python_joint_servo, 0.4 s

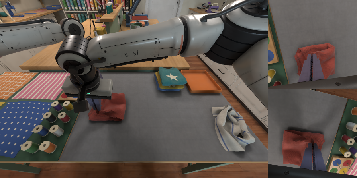R joints 107 -7 -97 89 -84 74 -84, 387 152 908, 18 15 -97, -2 99 14, 4. L joints 102 37 -99 87 108 -83 -131, 501 156 907, -5 -17 -98, 2 -99 17, 4. Torso joints 287. Base. Head 0 46. Camera 151 0 1257, 70 0 -72, 0 -100 0
right.servo_j([1.871, -0.123, -1.696, 1.559, -1.464, 1.287, -1.470])
right.gripper.move(0.004)
left.servo_j([1.786, 0.652, -1.728, 1.525, 1.893, -1.457, -2.280])
left.gripper.move(0.004)
torso.move(0.287)
base.move(0.000, 0.000, 0.000)
head.move(-0.001, 0.798)

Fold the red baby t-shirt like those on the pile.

right.servo_j([1.815, -0.189, -1.740, 1.505, -1.523, 1.225, -1.446])
right.gripper.move(0.007)
left.servo_j([1.724, 0.730, -1.734, 1.547, 1.860, -1.412, -2.343])
left.gripper.move(0.006)
head.move(-0.001, 0.800)
